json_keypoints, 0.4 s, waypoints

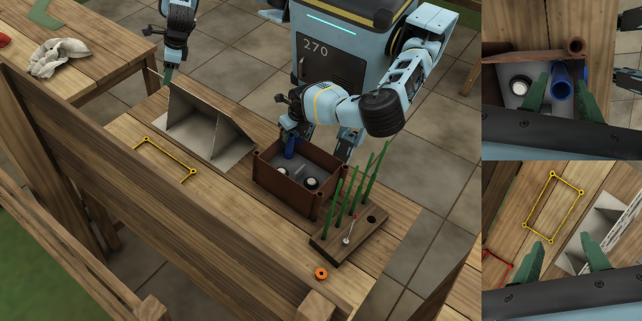R 495 -350 394, 21 -23 -95, -71 -70 1, 53. L 270 -3 166, -5 -15 -99, -95 30 1, 39. Base. Camera 1146 498 1195, -50 -42 -76, -64 77 0
{"right": {"points": [470.1, -323.0, 507.8, 521.1, -324.9, 393.3, 469.4, -375.9, 394.2]}, "left": {"points": [276.8, 15.3, 284.5, 242.1, 6.3, 166.2, 298.6, -11.3, 165.8]}, "base": [0.0, 0.0, 0.000]}

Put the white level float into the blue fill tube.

{"right": {"points": [469.9, -323.1, 508.0, 521.0, -325.1, 393.5, 469.2, -376.1, 394.3]}, "left": {"points": [277.2, 16.4, 298.5, 242.5, 7.3, 180.2, 299.0, -10.3, 179.8]}, "base": [0.0, -0.2, 0.000]}
